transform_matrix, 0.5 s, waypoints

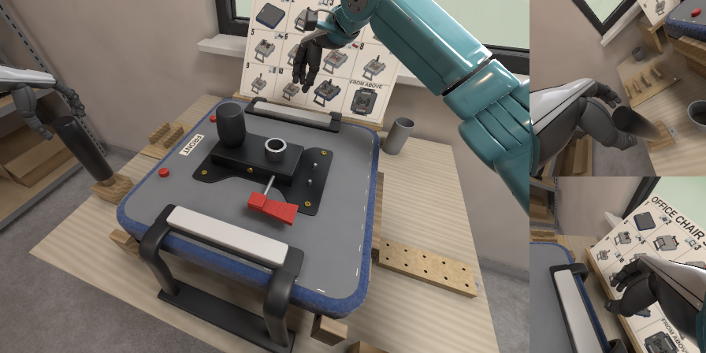R 714 -176 281, -1 18 -98, 100 7 0, 27, tips 15 26 124, 24 68 125, 6 68 125. L 669 358 253, 0 -1 -100, -94 33 0, 68, tips 15 -5 124, 23 -88 125, 7 -88 125. Base. Camera 197 -11 541, 66 -9 -75, -14 -99 0
right matrix: -0.068 0.998 -0.011 0.714 0.982 0.068 0.178 -0.176 0.178 0.002 -0.984 0.281; gripper: 0.027; thumb: 0.015 0.026 0.124; index: 0.024 0.068 0.125; middle: 0.006 0.068 0.125
left matrix: -0.332 -0.943 0.001 0.669 -0.943 0.332 -0.006 0.358 0.006 -0.003 -1.000 0.253; gripper: 0.068; thumb: 0.015 -0.005 0.124; index: 0.023 -0.088 0.125; middle: 0.007 -0.088 0.125
base: 0.000 0.000 0.000

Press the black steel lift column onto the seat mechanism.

right matrix: -0.068 0.998 -0.011 0.714 0.982 0.069 0.177 -0.176 0.178 0.001 -0.984 0.281
left matrix: -0.331 -0.944 0.001 0.668 -0.944 0.331 -0.007 0.359 0.006 -0.003 -1.000 0.186; gripper: 0.069; index: 0.023 -0.089 0.125; middle: 0.006 -0.089 0.125
